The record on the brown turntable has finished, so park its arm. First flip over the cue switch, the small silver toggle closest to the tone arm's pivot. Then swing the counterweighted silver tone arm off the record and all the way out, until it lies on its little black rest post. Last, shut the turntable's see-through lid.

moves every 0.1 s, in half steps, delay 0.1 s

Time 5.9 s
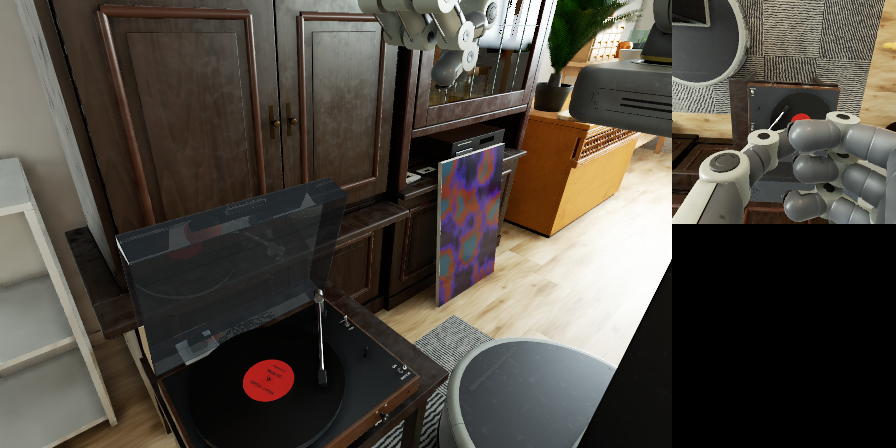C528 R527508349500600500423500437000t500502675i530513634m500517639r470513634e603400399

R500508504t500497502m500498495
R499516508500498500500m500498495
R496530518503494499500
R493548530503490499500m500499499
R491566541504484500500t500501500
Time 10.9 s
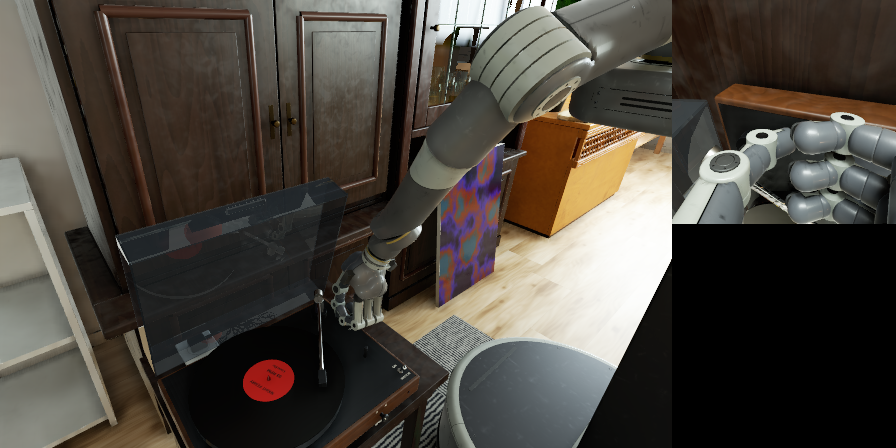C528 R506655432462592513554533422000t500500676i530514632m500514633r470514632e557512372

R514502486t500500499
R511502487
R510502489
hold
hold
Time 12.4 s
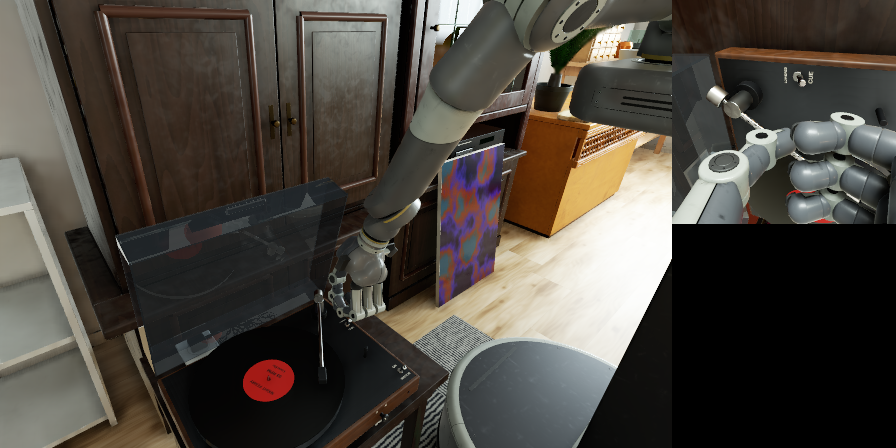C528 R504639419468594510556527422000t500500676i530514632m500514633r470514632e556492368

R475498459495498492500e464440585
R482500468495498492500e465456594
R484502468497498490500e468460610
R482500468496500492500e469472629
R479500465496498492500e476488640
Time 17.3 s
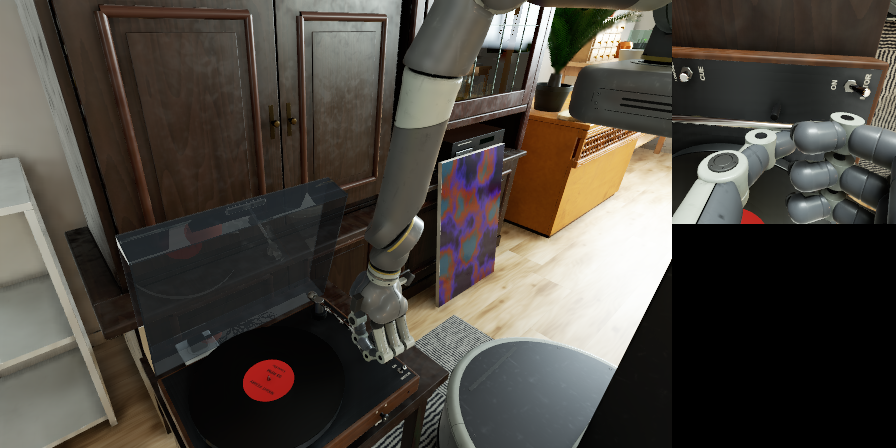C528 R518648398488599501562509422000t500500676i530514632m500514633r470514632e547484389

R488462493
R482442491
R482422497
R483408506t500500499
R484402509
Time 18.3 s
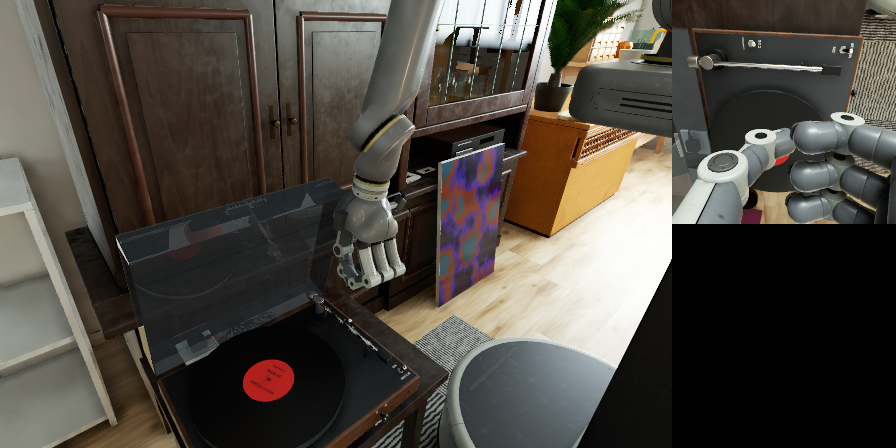C528 R509604400488599501562508422000t500500676i530514632m500514633r470514632e552449422

R481402510496500494500
R478402513496500494500
R472406519496500494500
R464410529496500494500
R455422541496500494500
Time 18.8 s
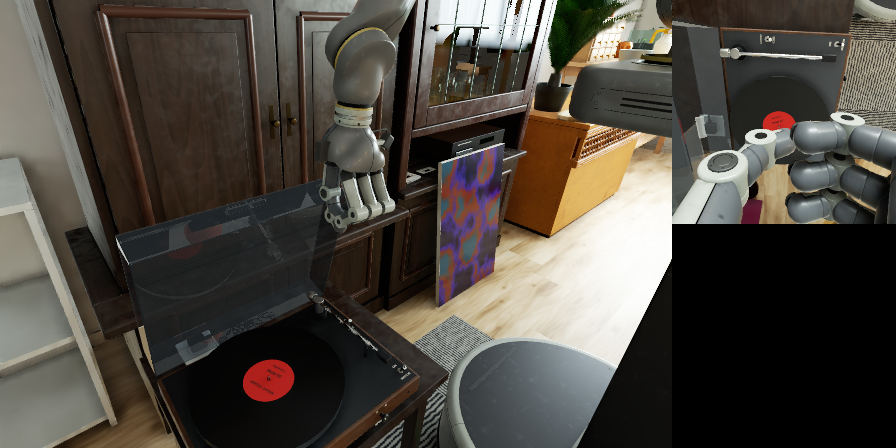C528 R502574405493600497563503422000t500500676i530514632m500514633r470514632e564434442

R444434552496500494500
R436454564496500494500
R432472569496500494500
R428488574496500494500
R427498575497500497500
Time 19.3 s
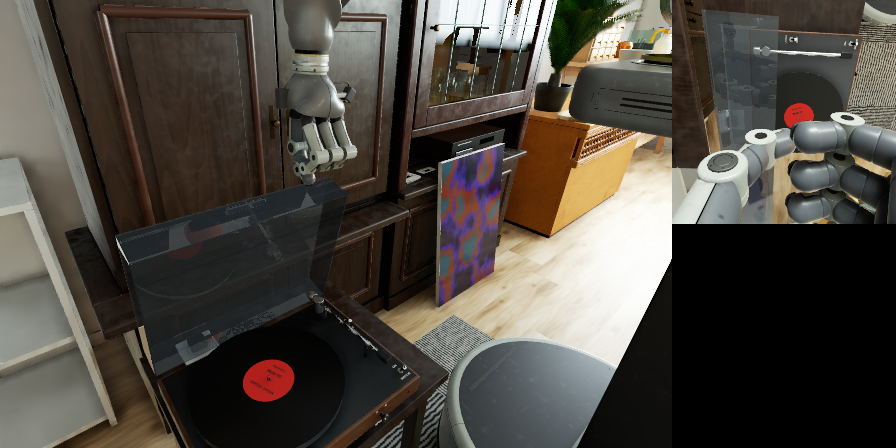C528 R487562421498600494563497423000t500500676i530514632m500514633r470514632e566437451

R432506573499500497500
R439512567
R452528550
R469544533
R486556514
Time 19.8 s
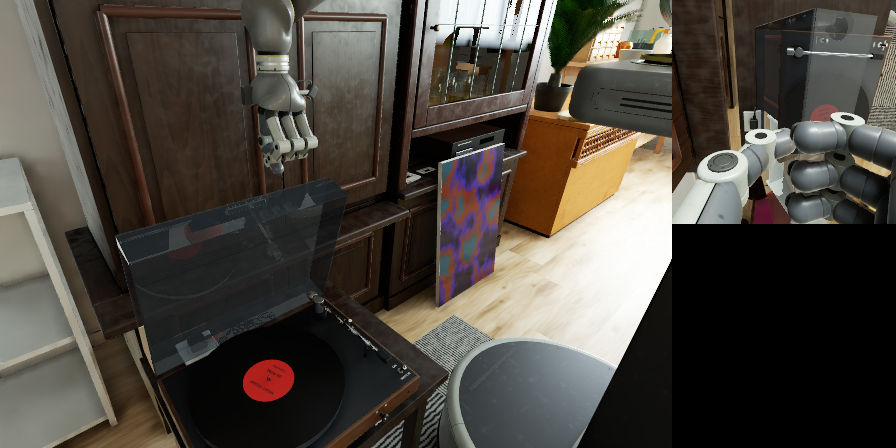C528 R470567439500600492563494423000t500500676i530514632m500514633r470514632e558455455

R498560499
R504548495
R505532498
R503514499
hold
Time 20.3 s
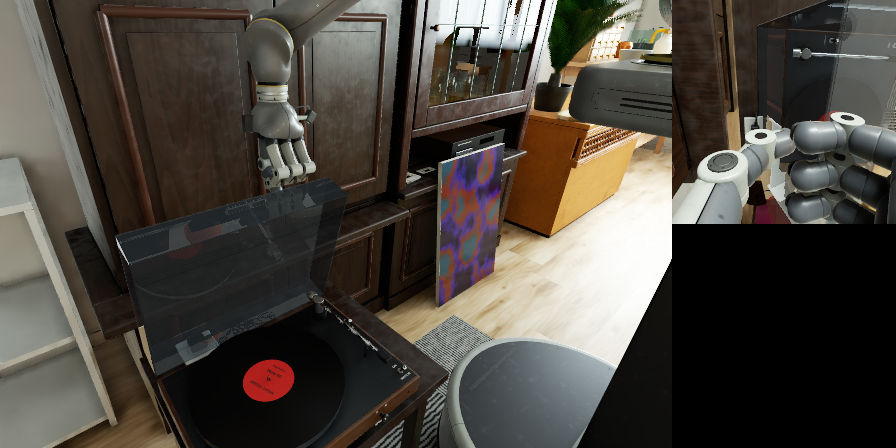C528 R471578439500600493563495423000t500500676i530514632m500514633r470514632e556461455

hold
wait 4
R498502499
hold
R500502500
hold
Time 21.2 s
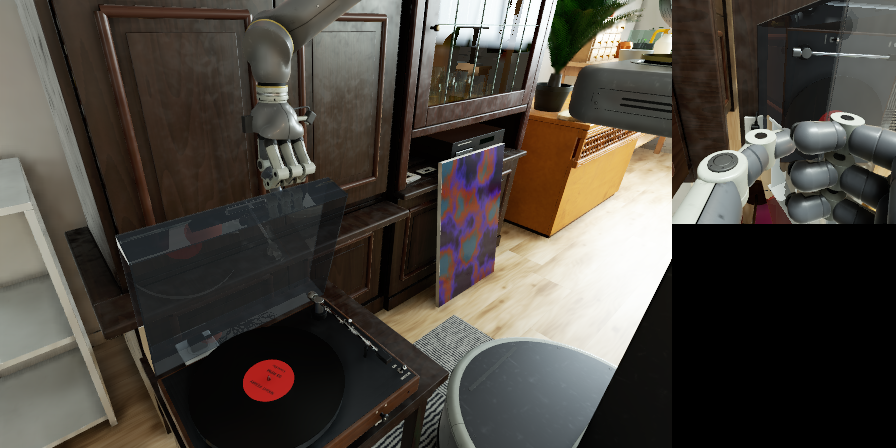C528 R470578439499600493563495423000t500500676i530514632m500514633r470514632e556461455

hold
R506502496
R510502489
R516502480
R520504473
R530506466e509478503
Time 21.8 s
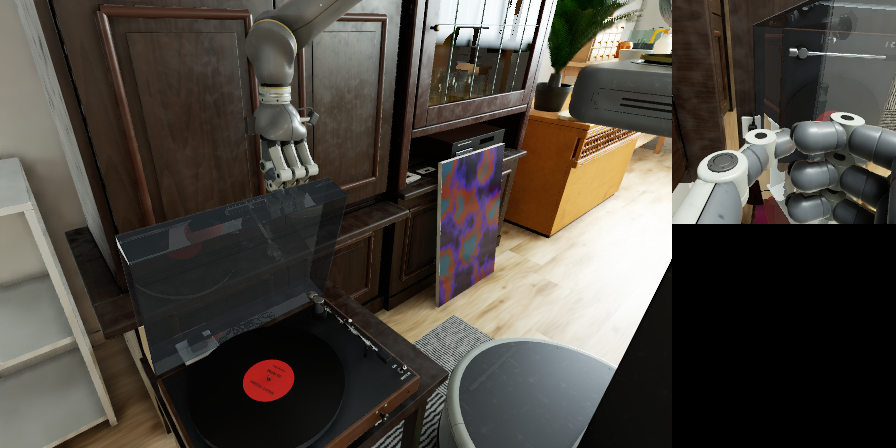C528 R472578436499600493563495423000t500500676i530514632m500514633r470514632e556459455

R539510453t500502500
R546514445
R551518438500500500500
R555524433501500503500t500502500
R557530432
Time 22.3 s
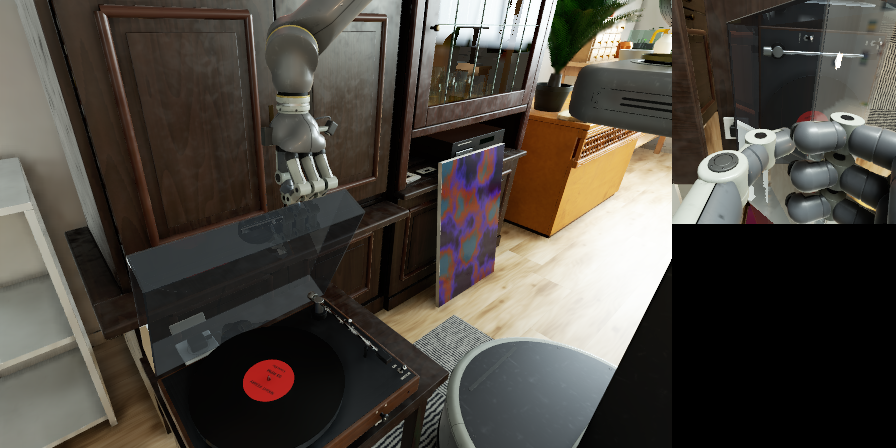C528 R484581422498600494563496422000t500499676i530514632m500514633r470514632e558451452

R558536430504500501500
R557542434504500501500t500502499
R557546434503500503500t500502499
R553550437503500503500
R550556440503500503500
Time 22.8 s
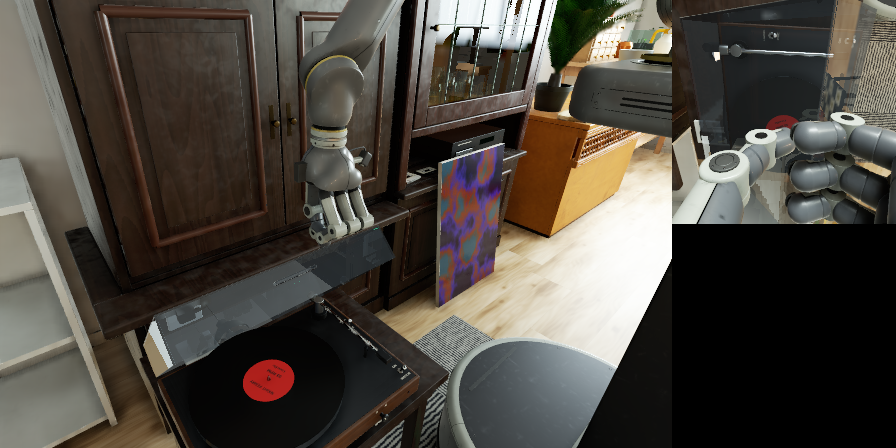C528 R498590404496600496563500422000t500500677i530514632m500514633r470514632e556448442

R549562443504500501500
R545566446504500501500t500502499
R542570450503500503500
R539574453503500503500t500502499
R536576456503500503500
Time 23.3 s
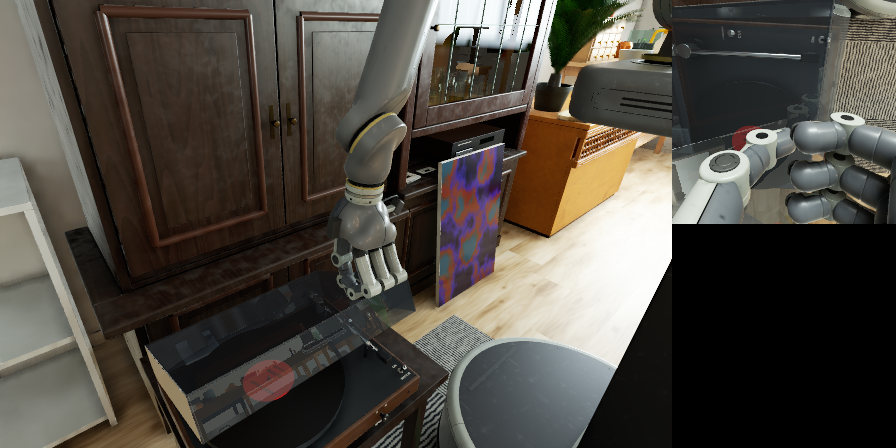C528 R511607389494600500563504422000t500500676i530514632m500514633r470514632e550453422

R531578462503500503500t500501499
R526576469503500503500
R522566476
R515554482501500503500t500499500
R511542487
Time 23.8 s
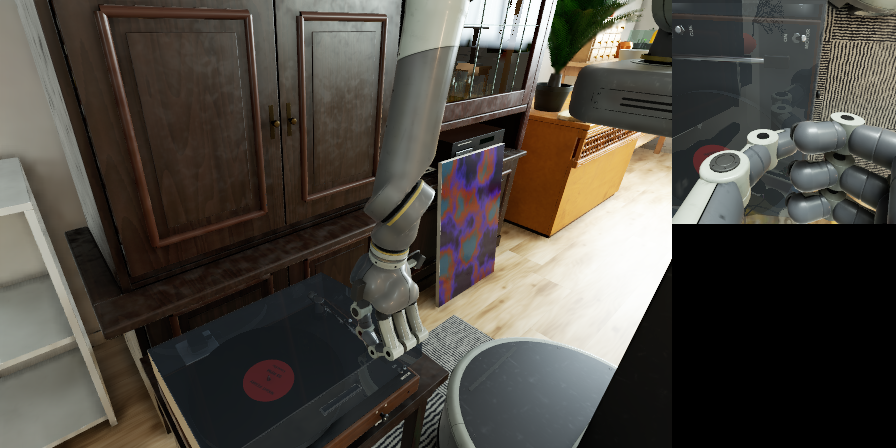C528 R519627379492600503563507422000t500502675i530514632m500514633r470514632e547466400

R508532490
R504522495
R503516497t500499501
R503512499
R501510498t500498501
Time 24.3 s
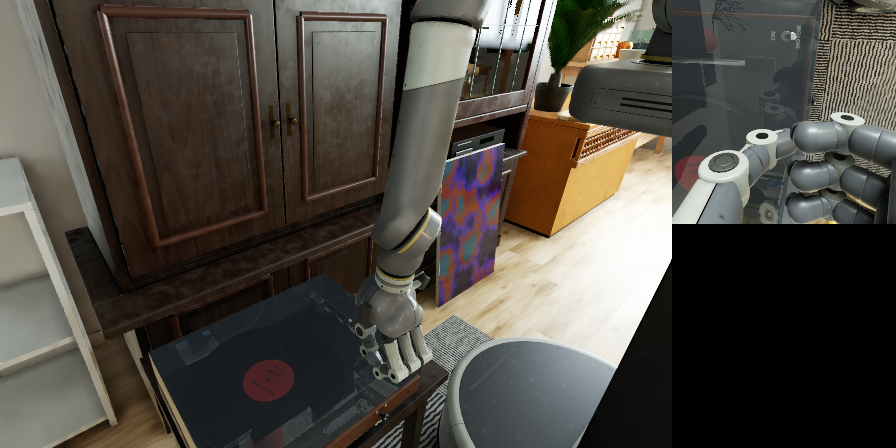C528 R521635377491600503563508422000t500501675i530514632m500514633r470514632e547472392

R501510498
R501510498
R501508498
R500508500
R502508501502500501500
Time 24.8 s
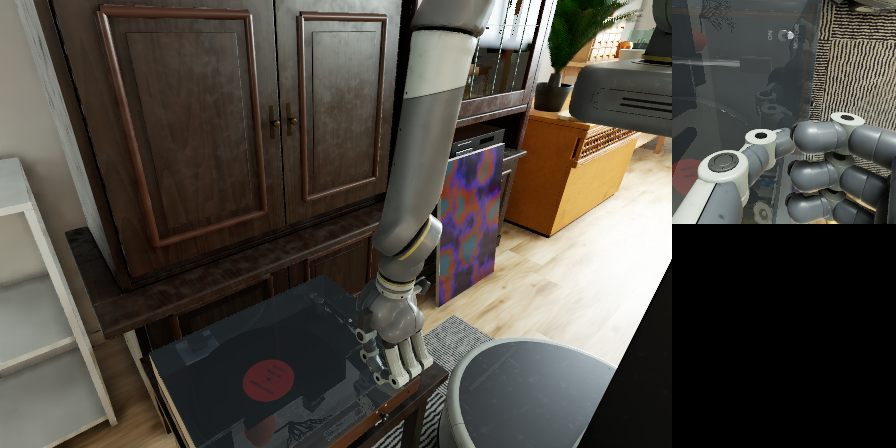C528 R521637376491600503563508422000t500500676i530514632m500514633r470514632e547474391

R503508499t500499501
hold
hold
R503498499
R503484499
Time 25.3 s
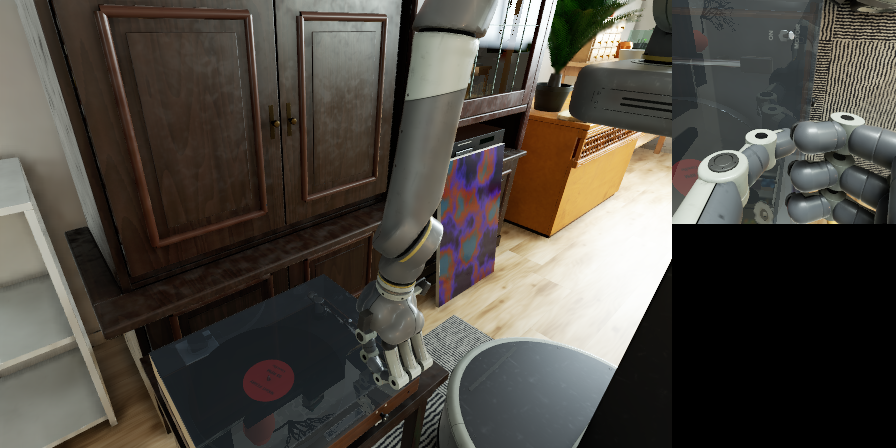C528 R521637376491599504563509422000t500500675i530514632m500514633r470514632e548474389

R504460501
R508436503t500501500
R518422504
R530416507
R543418510
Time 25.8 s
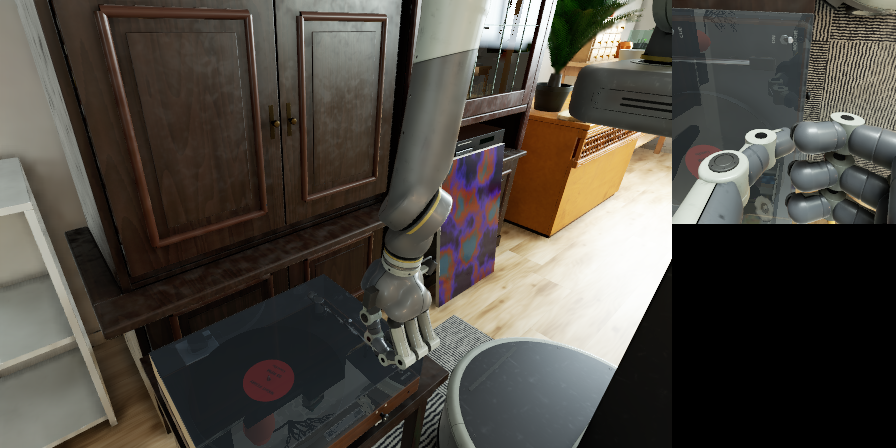C528 R523624376490599504563509423000t500500676i530514632m500514633r470514632e550461391

R551424512
R551436512
R547450511
R536466507
R521482506
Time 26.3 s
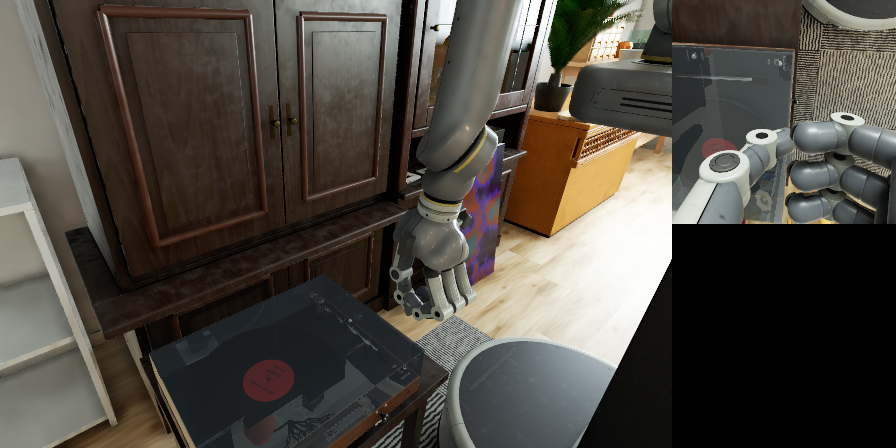C528 R536604379490599503563509423000t500500676i530514632m500514633r470514632e561439387

R511494504
hold
hold
hold
hold
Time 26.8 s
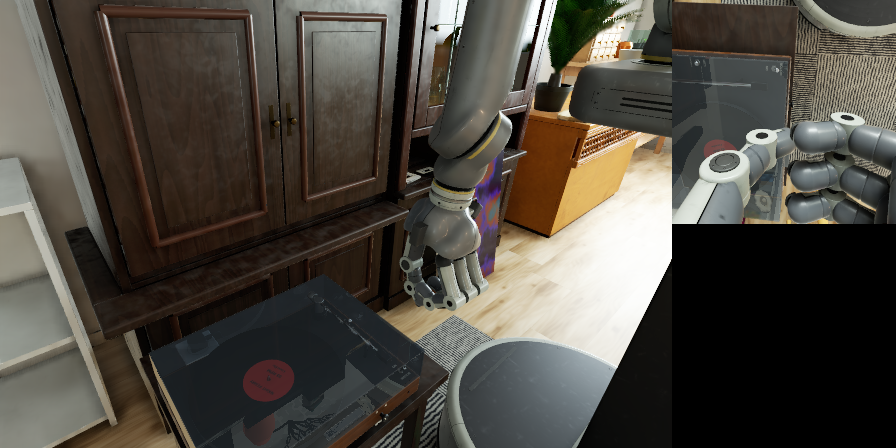C528 R538601380491599504563509423000t500500676i530514632m500514633r470514632e563436388

hold
R501504498
hold
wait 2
Rt500495502i500501505m500501505r500501505
Rt500473508i500512525m500511525r500512525
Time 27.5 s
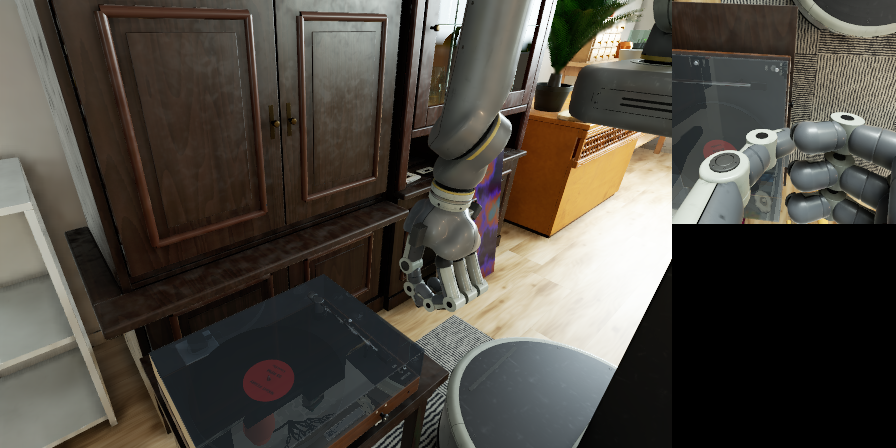C528 R538601379491599504563509423000t500500676i530514632m500514633r470514632e563437388

Rt500444509i500540544m500540544r500540544
Rt500426502i500560539m500560539r500560539
Rt500432493i500562519m500562518r500562519
Rt500454490
Rt500475492
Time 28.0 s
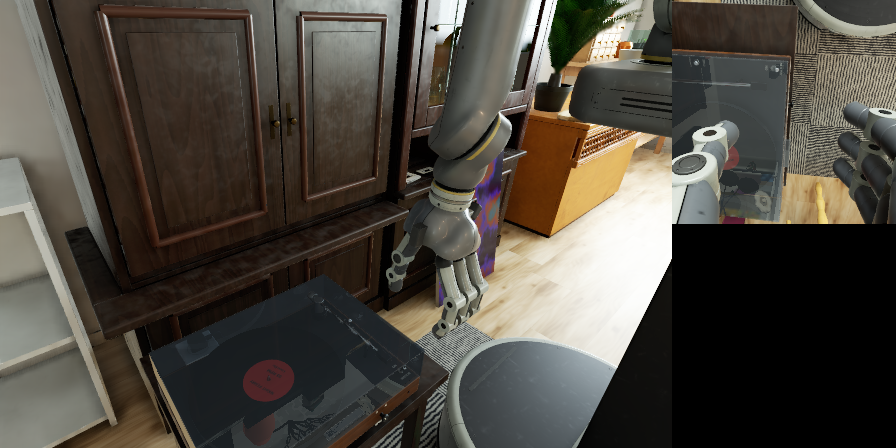C528 R538601379491599504563509423117t500432684i530573680m500573681r470573680e563437388

Ri500505499m500506499r500505499
hold
Rt500498499m500501500
hold
hold
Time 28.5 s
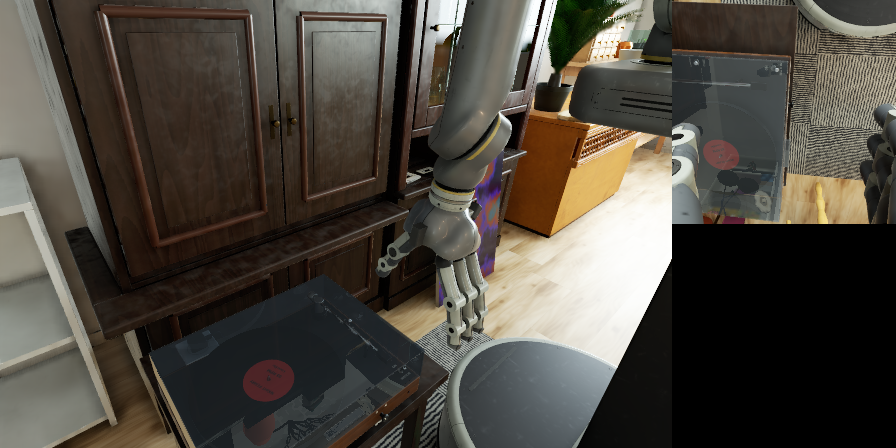C528 R538601379491599504563509423152t500408676i530591678m500591678r470591678e563436388

hold
hold
hold
hold
hold
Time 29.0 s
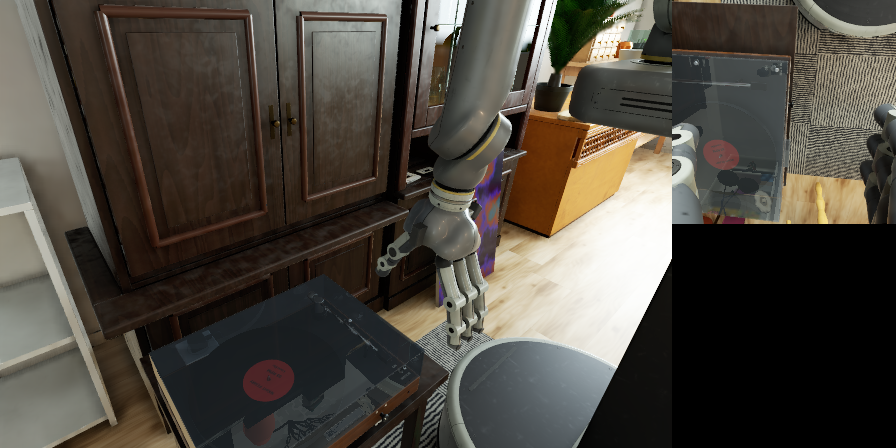C528 R538601379491599504563509423152t500408676i530591678m500591678r470591678e563436388

hold
hold
hold
hold
hold
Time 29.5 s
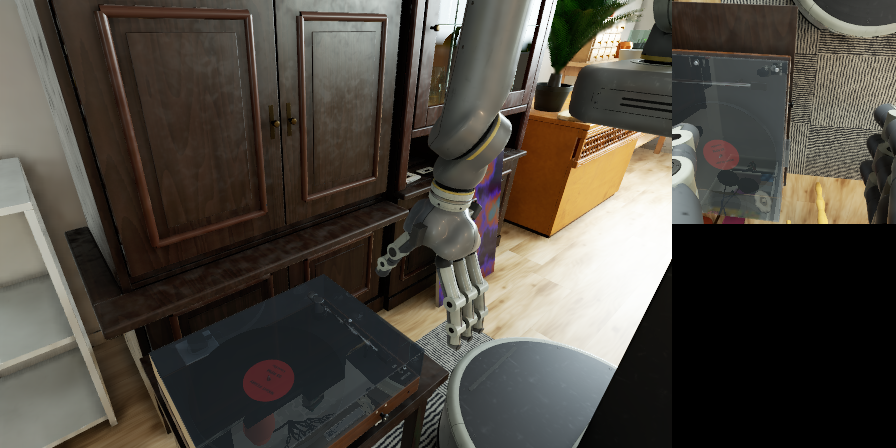C528 R538601379491599504563509423152t500408676i530591678m500591678r470591678e563436388

done
